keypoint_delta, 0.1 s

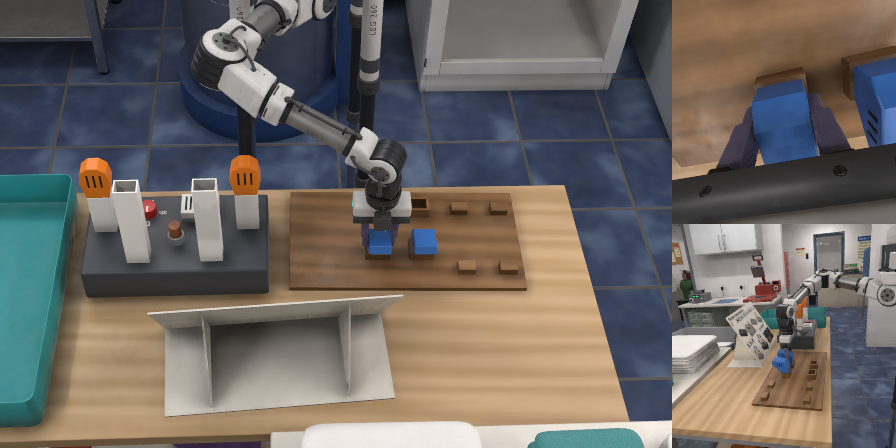R 127 1478 1232, 0 100 0, 100 0 2, 43. Base. Camera 1541, 2 76 65, 100 -3 0

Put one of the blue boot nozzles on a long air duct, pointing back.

R500489500510500500490500500 B500500500
